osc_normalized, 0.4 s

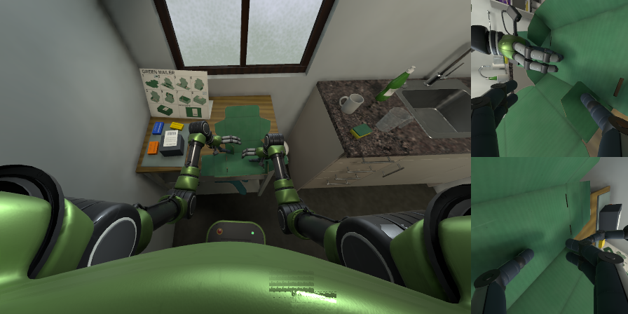R 528 -47 40, 8 72 -69, 7 69 72, 49, tips 0 -33 145, 12 33 147, -12 33 147. L 566 38 99, 10 -86 -50, -6 50 -87, 99, tips 0 58 145, 12 -57 147, -12 -57 147. Base. Camera 94 5 864, 47 2 -88, 4 -100 0

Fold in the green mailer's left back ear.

[0.000, 0.000, 0.000, 0.000, 0.000, 0.000, -0.25, 0.000, -0.011, -0.001, 0.000, 0.000, 0.000, 0.000, 0.000, 0.000, 0.034, -0.013, -0.042, 0.000, 0.000, 0.000, -0.56, 0.000, 0.000, 0.000, 0.000, 0.000, 0.000, 0.000, 0.000, 0.000, 0.000, 0.000, 0.000]
